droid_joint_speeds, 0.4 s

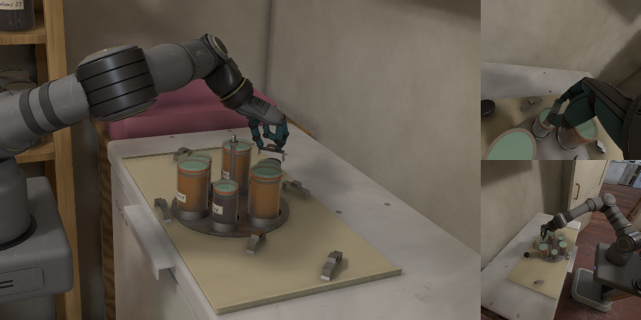R joints -130 -65 -92 106 -107 73 114, 575 56 134, 24 25 -94, 72 -70 0, 14, tips 13 20 105, 13 56 105, 5 37 54. Torso joints 554. Base. Camera 71 -927 562, 38 84 -39, 92 -39 5

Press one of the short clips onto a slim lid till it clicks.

[-0.01, -0.01, -0.03, 0.03, -0.03, -0.01, 0.04, 1.00, 0.000, 0.000, 0.000, 0.000, 0.000, 0.000, 0.000, 0.000, 0.000, 0.000, 0.000, 0.000, 0.000]
